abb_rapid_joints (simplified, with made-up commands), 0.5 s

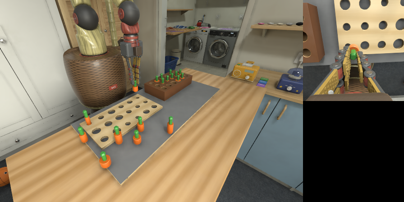R joints -2 -14 59 102 -2 33 0, 423 12 136, 0 -2 -100, 5 -100 2, 13. Torso joints 263. Camera 933 -354 419, -61 57 -55, 69 72 -2
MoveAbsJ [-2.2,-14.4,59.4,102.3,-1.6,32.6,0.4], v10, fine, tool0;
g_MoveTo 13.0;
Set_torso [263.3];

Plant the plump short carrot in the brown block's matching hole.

MoveAbsJ [-15.9,-7.9,55.7,94.4,-0.2,37.6,12.9], v300, fine, tool0;
g_MoveTo 0.1;
